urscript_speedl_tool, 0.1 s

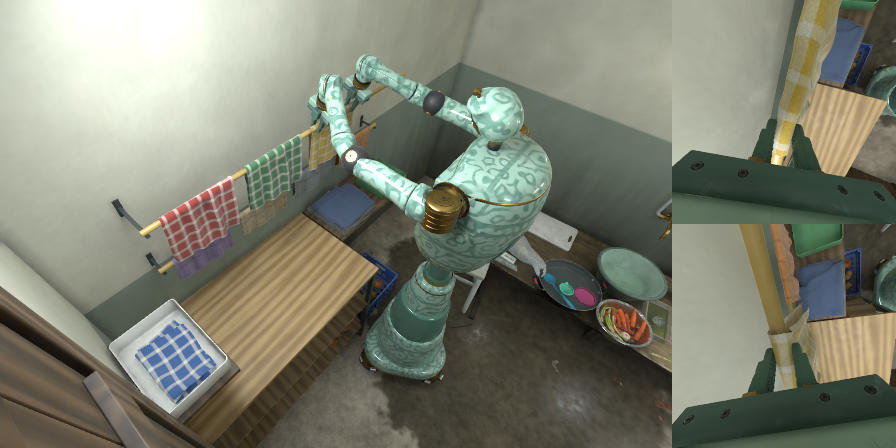R 91 817 1347, -27 94 23, 70 35 -62, 23. L -44 818 1194, -25 94 24, 71 35 -62, 23. Base. Camera 2275, 3 76 65, 100 -4 0

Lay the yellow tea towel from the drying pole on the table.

speedl(in_tool([0.005, 0.000, -0.017, -0.03, 0.00, 0.00]), a=5) # right
rq_move(208) # right
speedl(in_tool([0.000, 0.004, -0.012, 0.00, 0.00, 0.00]), a=5) # left
rq_move(207) # left
set_base([0.000, 0.000, 0.00])
